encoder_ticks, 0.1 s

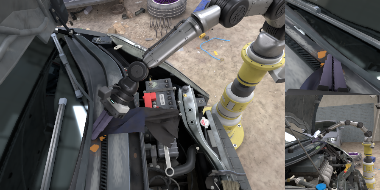R joints -21 46 22 45 54 15 117, 718 335 974, 69 50 -53, 60 -80 3, 2. Camera 528 547 1458, 5 -57 -82, -99 8 -11
1805,2574,2301,2560,2662,2222,3382,2

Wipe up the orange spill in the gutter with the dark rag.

1790,2607,2262,2564,2627,2215,3423,0
